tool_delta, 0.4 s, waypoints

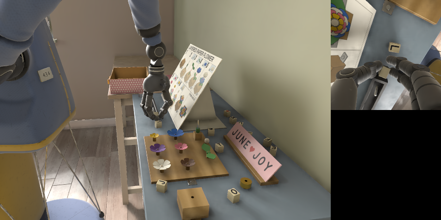R -35 401 929, 0 100 0, -88 0 -48, 10, tips 0 -19 176, 15 10 177, -15 17 178. Camera 1235, 0 38 93, 100 0 0

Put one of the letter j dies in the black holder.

R503524493500500520498t500502499i500501500m500498499
